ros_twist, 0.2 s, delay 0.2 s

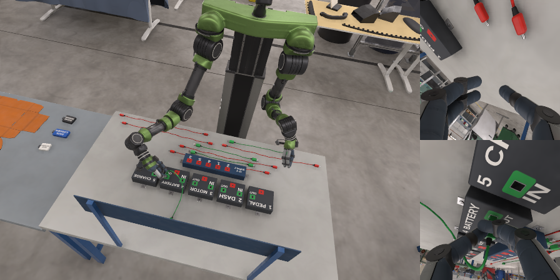R 625 -302 79, -9 56 -82, -88 -43 -19, 0, tips 0 -11 144, 12 -8 140, -12 13 146. L 400 342 97, 68 15 -72, -66 56 -51, 25, tips 0 22 146, 12 -20 146, -12 -20 146. Base. Camera 1244 -17 1203, -63 -7 -78, -21 97 8

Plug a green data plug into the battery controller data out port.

right_twist: {linear: {x: -0.003, y: -0.002, z: 0.001}, angular: {x: 0.00, y: -0.01, z: 0.03}}
right_gripper: {position: 0.000}
right_thumb: {thumb_x: 0.000, thumb_y: 0.000, thumb_z: 0.000}
right_index: {index_x: 0.000, index_y: 0.000, index_z: 0.000}
right_middle: {middle_x: 0.000, middle_y: 0.000, middle_z: 0.000}
left_twist: {linear: {x: 0.000, y: 0.000, z: 0.000}, angular: {x: 0.00, y: 0.00, z: 0.00}}
left_gripper: {position: 0.025}
left_thumb: {thumb_x: 0.000, thumb_y: 0.000, thumb_z: 0.000}
left_index: {index_x: 0.000, index_y: 0.000, index_z: 0.000}
left_middle: {middle_x: 0.000, middle_y: 0.000, middle_z: 0.000}
cmd_vel: {linear: {x: 0.000, y: 0.000}, angular: {z: 0.00}}
